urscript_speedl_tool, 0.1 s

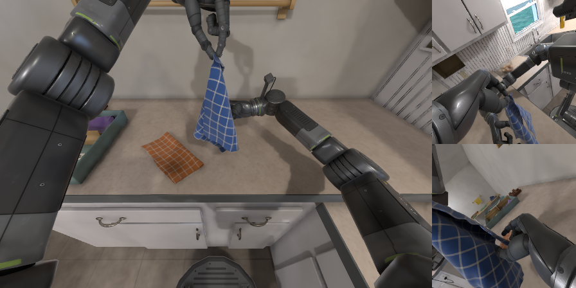R -1 280 404, -65 21 -73, -74 -1 67, 18, tips 15 24 124, 16 70 126, 6 44 74, -10 41 66, -21 39 59. L -2 70 353, 20 92 -33, -89 31 32, 0, tips 15 -40 123, 16 -55 124, 7 -45 63, -10 -43 56, -22 -42 51. Base. Head 0 42. Camera 435, 0 69 72, 100 0 0

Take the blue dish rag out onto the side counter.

speedl(in_tool([0.000, 0.000, 0.000, 0.00, 0.00, 0.00]), a=5) # right
rq_move(209) # right
set_thumb([0.000, 0.000, 0.000]) # right
set_index([0.000, 0.000, 0.000]) # right
set_middle([0.000, 0.000, 0.000]) # right
set_ring([0.000, 0.000, 0.000]) # right
set_little([0.000, 0.000, 0.000]) # right
speedl(in_tool([0.000, 0.000, 0.000, 0.00, 0.00, 0.00]), a=5) # left
rq_move(255) # left
set_thumb([0.000, 0.000, 0.000]) # left
set_index([0.000, 0.000, 0.000]) # left
set_middle([0.000, 0.000, 0.000]) # left
set_ring([0.000, 0.000, 0.000]) # left
set_little([0.000, 0.000, 0.000]) # left
set_base([0.000, 0.000, 0.00])
set_head([0.00, 0.00])
